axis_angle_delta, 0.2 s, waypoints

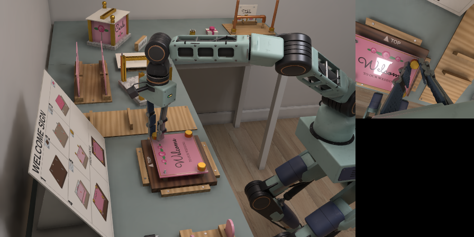R 649 -17 69, 0 -1 -100, 60 -80 1, 23. Base. Camera 823 893 761, -21 -80 -57, -97 21 6

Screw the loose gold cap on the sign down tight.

position: -0.2 0.0 0.2; rotation: 0.47 0.88 -0.10 0.1; gripper: 3.4
base: 0.0 0.0 0.0
